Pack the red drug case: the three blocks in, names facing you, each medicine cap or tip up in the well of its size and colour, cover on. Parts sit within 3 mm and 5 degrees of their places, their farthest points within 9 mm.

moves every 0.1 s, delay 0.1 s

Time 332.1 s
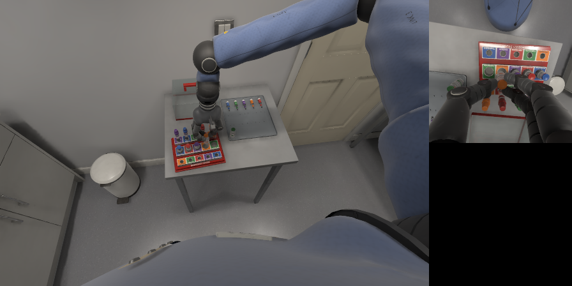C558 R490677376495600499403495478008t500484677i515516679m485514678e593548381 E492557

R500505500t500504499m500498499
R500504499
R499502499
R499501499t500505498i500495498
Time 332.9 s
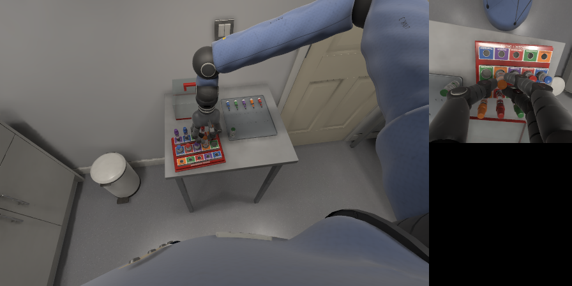C558 R489681375494600499403494478008t500483677i515516679m485514678e592552381 E492557

hold
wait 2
R499500498
R499500498501500499500
R499502498
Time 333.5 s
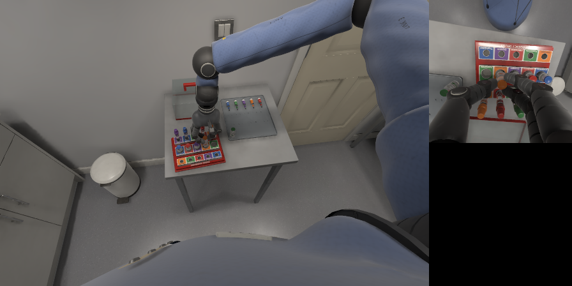C558 R489681375494600499403494478008t500483677i515516679m485514678e592552381 E492557

R499503498
R500504499
R500504499
R499504499
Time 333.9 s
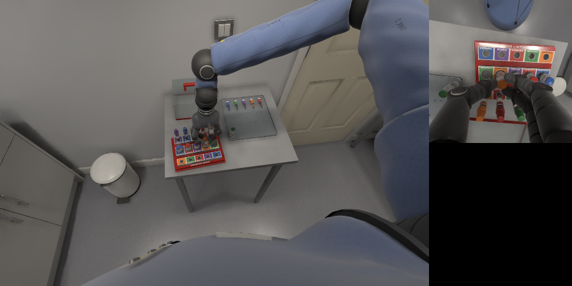C558 R489683375495600500403495478008t500483677i515516679m485514678e591553382 E492557

R499504498
R499504499
R499504499
R499504499
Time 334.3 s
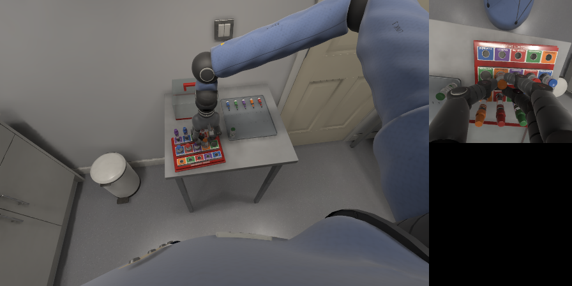C558 R489685375495600500403495478008t500484677i515516679m485514678e590555382 E492557

R499504499
R499504499
R499504499
hold
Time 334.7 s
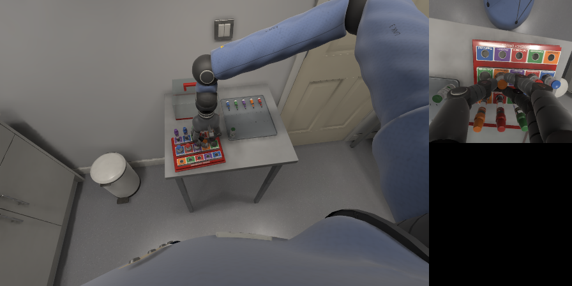C558 R489688375495600500403495478008t500484677i515516679m485514678e590556382 E492557

hold
hold
R499500499t500502499i500498499m500499499
Rt500501500i500499500m500499500
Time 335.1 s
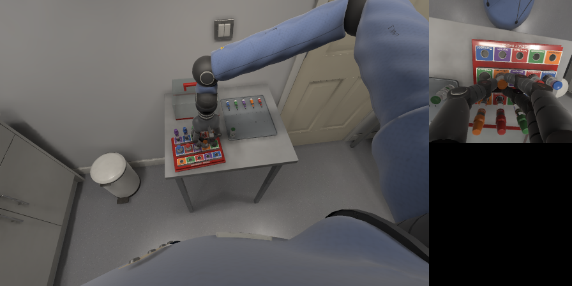C558 R489688375495600500403495478008t500484677i515516679m485514678e590557382 E492557

Rt500499500i500501500m500502500
Rt500497500i500503500m500503500
Rt500496500i500504500m500504500
Rt500495500i500505500m500506500
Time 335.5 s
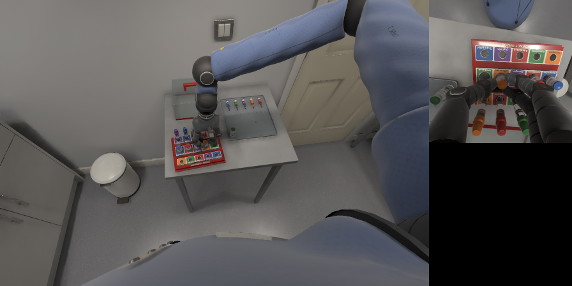C558 R489689375495600500403495478013t500481677i515518679m485516678e590557382 E492557

hold
Rt500499499i500502499m500503500
hold
R499498499
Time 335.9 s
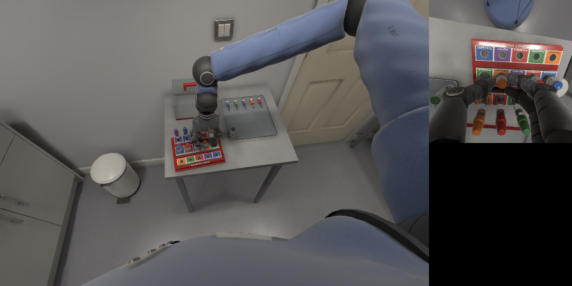C558 R488689375495600500403495478021t500477677i515521678m485521678e590557382 E492557

R499493499
R501486499i500499500
R506469502i500499500
R515456508
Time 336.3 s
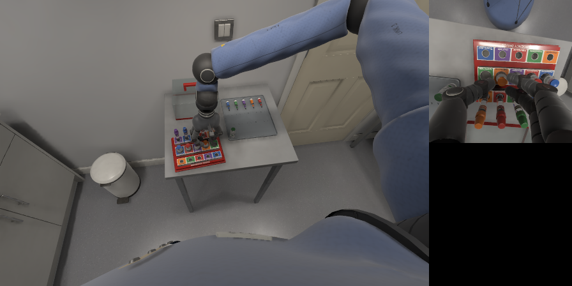C558 R489685375495600500403495478021t500478676i515521678m485521678e591556381 E492557

R534459520e538467488
R553475531e552475481
R561498536e552492479
R557518533499500499500
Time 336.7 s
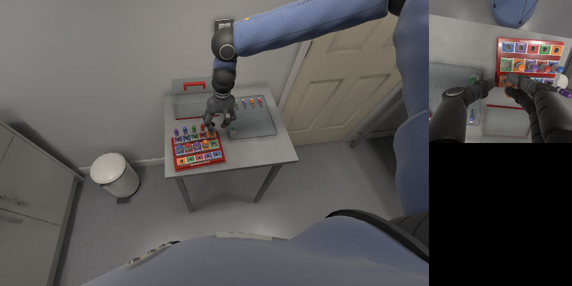C557 R503671384495600500403495478020t500478676i515521678m485521678e606543377 E492557

R540528524
R522530513
R507521504
R500510500
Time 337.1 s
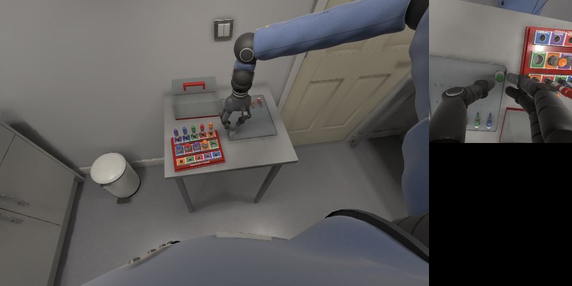C558 R521683395496600498403495478020t500478676i515521678m485521678e618548371 E492557

R499503498
hold
hold
hold
